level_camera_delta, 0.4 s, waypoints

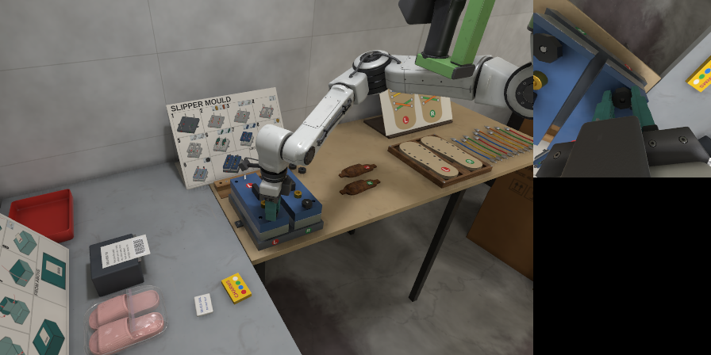R 23 633 716, 0 100 0, -29 0 -96, 29. Base. Camera 717, 1 58 81, 100 -1 0

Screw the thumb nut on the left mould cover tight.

R500500500500611500492 B500500500
